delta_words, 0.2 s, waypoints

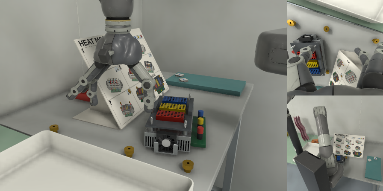R -61 235 581, -1 100 1, -96 -1 29, 129, tips 0 -77 176, 30 125 157, 0 75 178, -30 124 157. Base. Camera 361, 0 35 94, 100 0 0

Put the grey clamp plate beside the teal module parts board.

R right 50 away 17 ccw 2 tipright 1 open 1t500500500i500500500m500500500r500499500 B500500500
